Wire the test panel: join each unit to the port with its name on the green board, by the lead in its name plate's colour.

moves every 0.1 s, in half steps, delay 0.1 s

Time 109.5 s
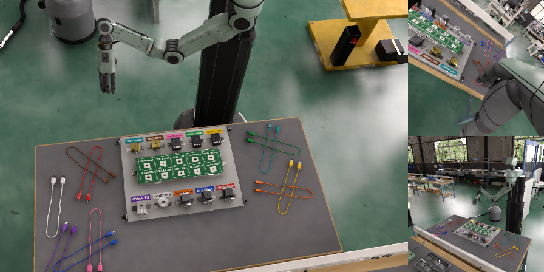C561 R422929561500600500504500400115t519487648i527625649m505626650r484626645e496901586

hold
Rm500498500
Ri497500500m500477498r500488501
Ri495500500m501448482r500451492
Ri493500499m502436455r502430465
Rm502455450r503442438
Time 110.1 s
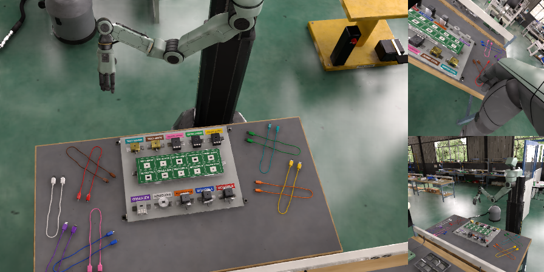C561 R422929561500600500504500400105t519487648i524625649m505597646r484606646e496901586

Rm502481466r503474446
Rm501496487
Rm500499493r500500492
Rm500500494r500500498
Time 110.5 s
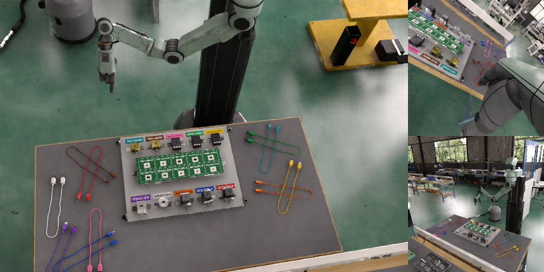C561 R422928561500600500504500400080t520487647i520621650m508553596r486548582e496901586

E510495
E533485
E558474
E570468
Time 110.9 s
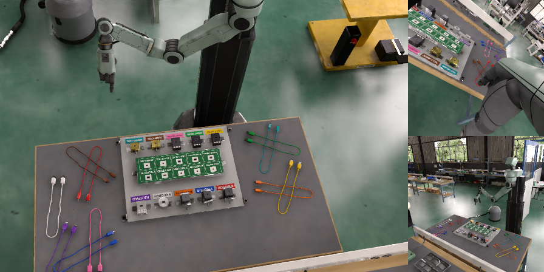C561 R422929561500600500504500400080t520487647i520621650m508553590r486548580e496901586

E558473
hold
hold
hold
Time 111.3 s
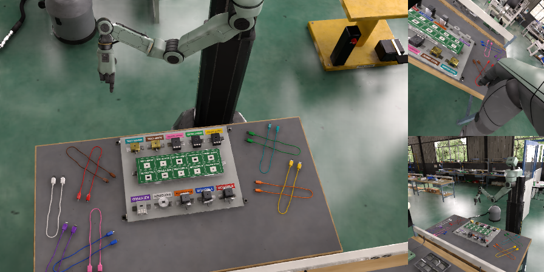C561 R422929561500600500504500400080t520487647i520621650m508553590r486548580e496901586

hold
hold
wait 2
B498500500
B490500500
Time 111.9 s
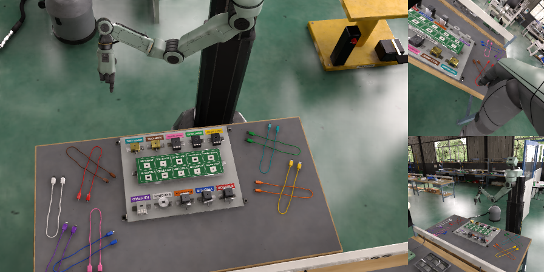C561 R422929561500600500504500400080t520487647i520621650m508553590r486548580e496901586

B480500500
B470500500
B462500500
B454500500
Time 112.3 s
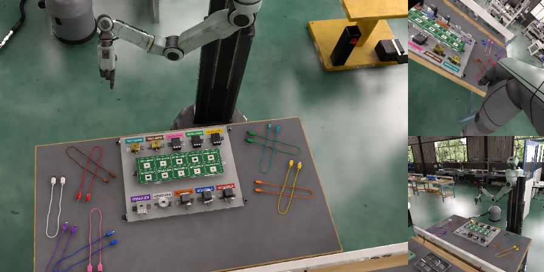C561 R421929568500600500504500400080t520487647i520621650m508553590r486548580e495901594

B449500500
B445500501
B443500501
B442500500
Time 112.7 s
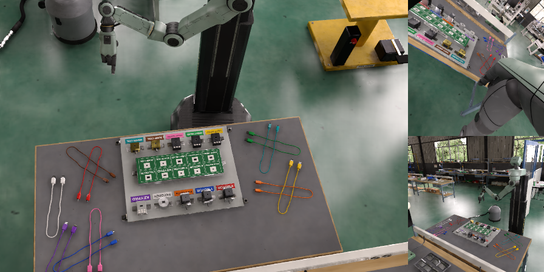C561 R420929591500600500504500400080t520487647i520621650m508553590r486548580e494901616

B444500500
B448500500
B454500500
B461500500
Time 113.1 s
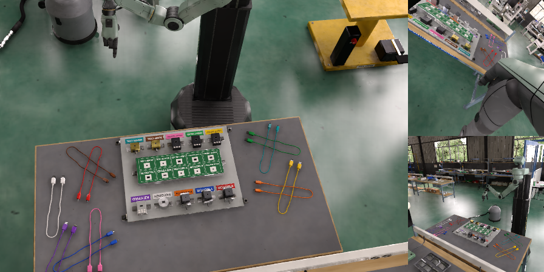C561 R419928617500600500504500400080t520487647i520621650m508553590r486548580e493901641

B469500500
B479500500
B489500500
hold
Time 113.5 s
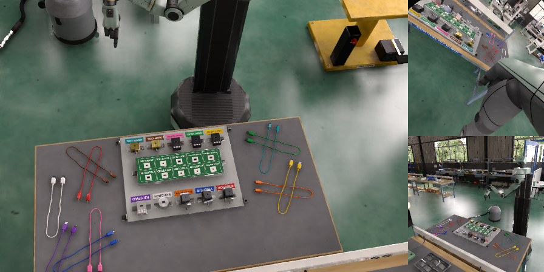C561 R419928631500600500504500400080t520487647i520621650m508553590r486548580e493901655

hold
hold
hold
hold
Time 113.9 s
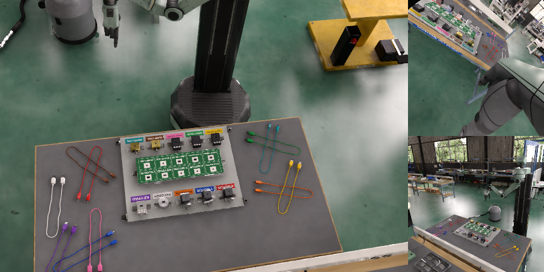C561 R419929631500600500504500400080t520487647i520621650m508553590r486548580e493901656

hold
hold
hold
R503492482500498504500t500503501i500497500
